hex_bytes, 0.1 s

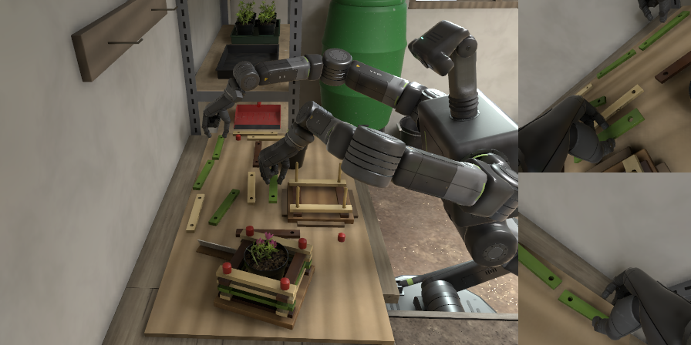R -154 638 1259, 0 100 0, -100 0 5, 21, tips 15 22 125, 15 72 126, 7 44 74, -10 40 66, -21 39 60. L 27 648 988, 1 100 0, 100 -1 -5, 7, tips 15 -31 124, 15 -62 126, 6 -44 66, -9 -41 57, -21 -40 52. Base. Camera 709, -1 53 85, 100 2 0

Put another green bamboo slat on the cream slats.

800800800800800800CA08008008008008008008008008008008008008008008007A48A770A800800800FFF800800800800800800800800800800800800800800800800800800
